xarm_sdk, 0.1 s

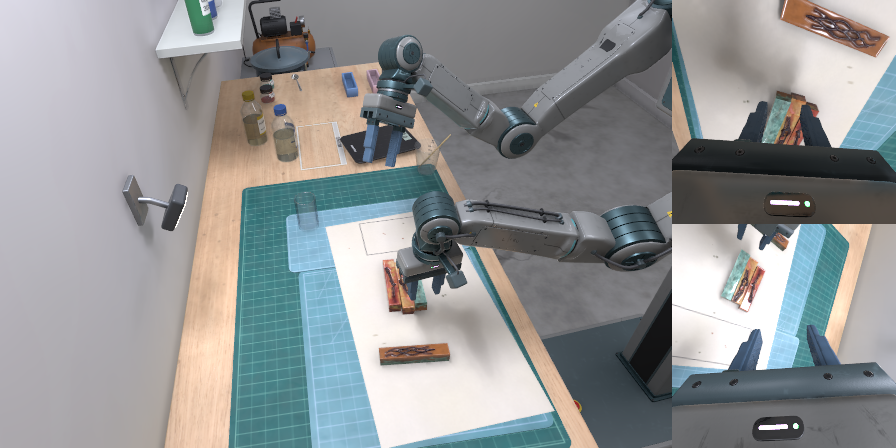R 748 -156 1173, 35 48 -80, 80 29 52, 55. L 717 53 987, 1 -10 -99, 100 6 0, 40. Camera 960 630 1714, -10 -75 -66, -98 20 -7
right.set_servo_cartesian([747.6, -156.1, 1172.5, 146.9, -16.8, 120.5])
right.set_gripper_position(424)
left.set_servo_cartesian([717.0, 52.6, 987.3, 179.8, 5.9, 93.3])
left.set_gripper_position(309)

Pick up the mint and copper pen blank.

right.set_servo_cartesian([756.0, -106.2, 1186.3, 143.6, -25.7, 120.2])
left.set_servo_cartesian([716.3, 29.8, 982.3, 179.2, 6.2, 83.3])
